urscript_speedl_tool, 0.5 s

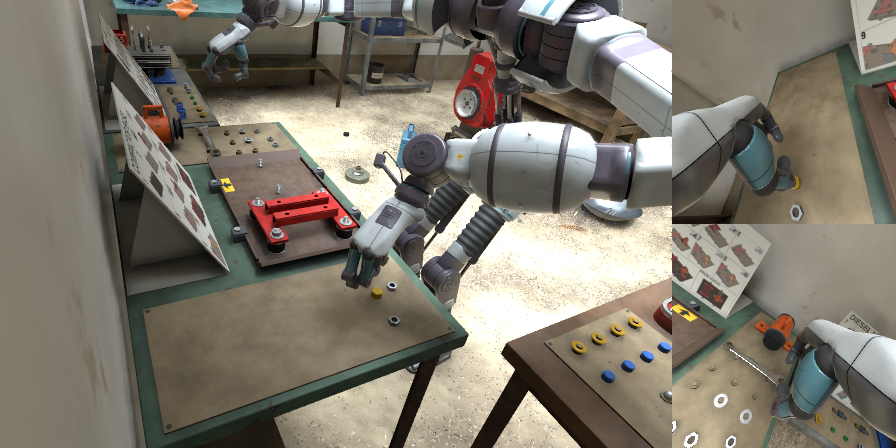R -287 430 1329, -1 100 0, -85 0 -53, 23, tips 24 28 133, 25 88 135, 9 54 93. L 122 547 614, -1 100 0, 59 0 81, 15, tips 24 -33 133, 26 -84 135, 8 -54 93. Base. Camera 608, 7 57 82, 99 -12 0

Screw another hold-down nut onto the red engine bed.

speedl(in_tool([0.000, 0.000, 0.000, 0.00, 0.00, 0.00]), a=5) # right
rq_move(206) # right
set_thumb([0.000, 0.000, 0.000]) # right
set_index([0.000, 0.000, 0.000]) # right
set_middle([0.000, 0.000, 0.000]) # right
speedl(in_tool([-0.145, -0.001, 0.011, -0.02, 0.00, -0.65]), a=5) # left
rq_move(222) # left
set_thumb([0.000, 0.000, 0.000]) # left
set_index([0.000, 0.000, 0.000]) # left
set_middle([0.000, 0.000, 0.000]) # left
set_base([0.000, 0.000, 0.000])
